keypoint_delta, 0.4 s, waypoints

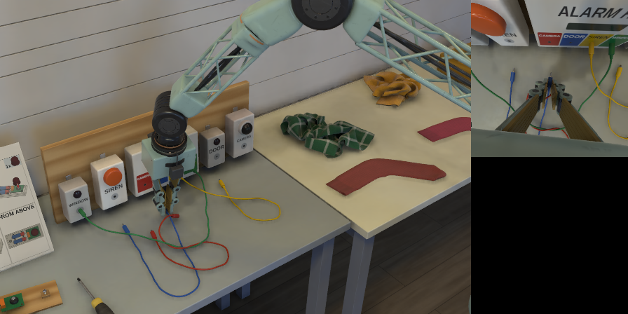R -186 1072 1340, -11 98 19, 87 1 49, 10. Camera 1127, 1 56 83, 100 -1 0

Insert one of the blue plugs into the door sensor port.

R534449536510501503493501495
